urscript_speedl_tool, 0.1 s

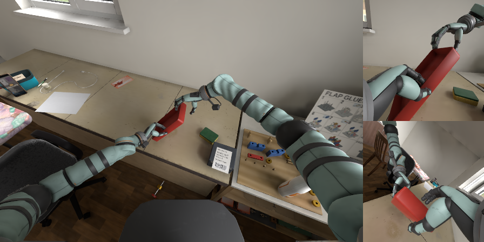R 13 478 433, -30 95 -4, -95 -29 15, 60, tips 12 3 104, 18 75 105, 3 76 105. L -78 569 373, 81 57 14, 0 24 -97, 0, tips 13 -34 104, 18 -44 105, 2 -43 103. Base. Head 0 48. Camera 1419, 0 79 61, 100 0 0

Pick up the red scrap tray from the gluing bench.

speedl(in_tool([-0.006, -0.002, 0.062, 0.00, 0.00, 0.00]), a=5) # right
rq_move(66) # right
set_thumb([0.000, 0.000, 0.000]) # right
set_index([0.000, 0.000, 0.000]) # right
set_middle([0.000, 0.000, 0.000]) # right
speedl(in_tool([0.000, 0.000, 0.000, 0.00, 0.00, 0.00]), a=5) # left
rq_move(254) # left
set_thumb([0.000, 0.000, 0.000]) # left
set_index([0.000, 0.000, 0.000]) # left
set_middle([0.000, 0.000, 0.000]) # left
set_base([0.000, 0.000, 0.00])
set_head([0.00, 0.00])
